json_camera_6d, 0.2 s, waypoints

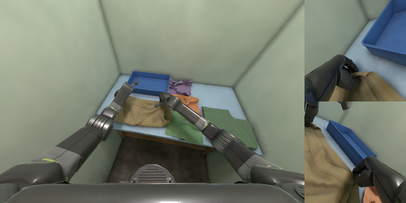R 76 3 814, -7 43 90, -24 -88 40, 0, tips 11 51 120, 21 52 124, 4 58 127, -12 50 122, -28 51 109. L -245 -24 866, -4 62 79, 78 51 -36, 20, tips 15 -30 124, 21 -64 126, 4 -66 126, -13 -63 122, -28 -65 109. Base. Head 0 50. Camera 666, 0 -64 -77
{"right": {"position": [0.076, 0.003, 0.814], "rotation": [-0.968, 0.191, -0.161, -0.241, -0.885, 0.399], "gripper": 0.000, "thumb": [0.011, 0.051, 0.120], "index": [0.021, 0.052, 0.124], "middle": [0.004, 0.058, 0.127], "ring": [-0.012, 0.050, 0.122], "little": [-0.028, 0.051, 0.109]}, "left": {"position": [-0.245, -0.024, 0.866], "rotation": [0.621, -0.602, 0.502, 0.783, 0.507, -0.361], "gripper": 0.020, "thumb": [0.015, -0.030, 0.124], "index": [0.021, -0.064, 0.126], "middle": [0.004, -0.066, 0.126], "ring": [-0.013, -0.063, 0.122], "little": [-0.028, -0.065, 0.109]}, "base": [0.000, 0.000, 0.000], "head": [-0.001, 0.874]}

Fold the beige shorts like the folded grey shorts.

{"right": {"position": [0.077, 0.003, 0.814], "rotation": [-0.968, 0.191, -0.160, -0.241, -0.884, 0.400], "gripper": 0.000, "thumb": [0.019, 0.071, 0.109], "index": [0.019, 0.037, 0.117], "middle": [0.005, 0.046, 0.120], "ring": [-0.012, 0.050, 0.122], "little": [-0.028, 0.051, 0.109]}, "left": {"position": [-0.245, -0.022, 0.867], "rotation": [0.621, -0.601, 0.503, 0.783, 0.508, -0.360], "gripper": 0.016, "thumb": [0.015, -0.029, 0.124], "index": [0.021, -0.063, 0.125], "middle": [0.004, -0.065, 0.125], "ring": [-0.013, -0.062, 0.122], "little": [-0.028, -0.064, 0.109]}, "base": [0.000, 0.000, 0.000], "head": [-0.003, 0.873]}
